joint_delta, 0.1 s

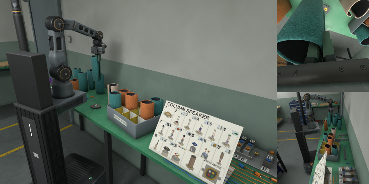R joints 12 -5 116 0 69 -27, 388 -66 398, 0 1 -100, 26 -97 -1, 6. Torso joints 572. Base. Camera -811 -1060 707, 83 43 -36, 47 -88 2

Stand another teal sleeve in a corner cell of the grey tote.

R606496490494515380494 B500500500
